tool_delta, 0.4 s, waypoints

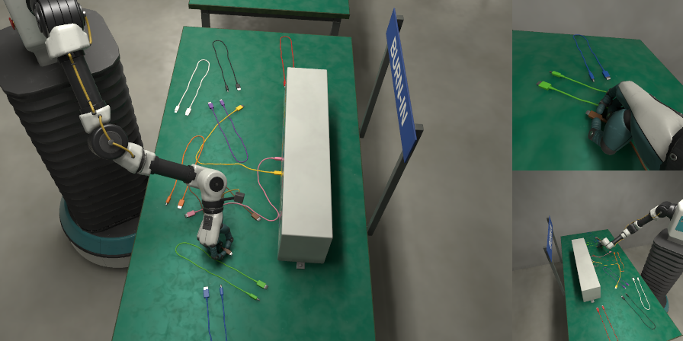R -48 1332 632, 42 88 -23, -48 0 -88, 1, tips 18 34 106, 18 57 108, 7 43 65, -10 41 58, -21 41 52. Base. Camera 1344, 3 82 57, 100 -3 0

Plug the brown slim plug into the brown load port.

R501535504501501497499t501513493i503487492m500502498r500502498l500500499 B500500500
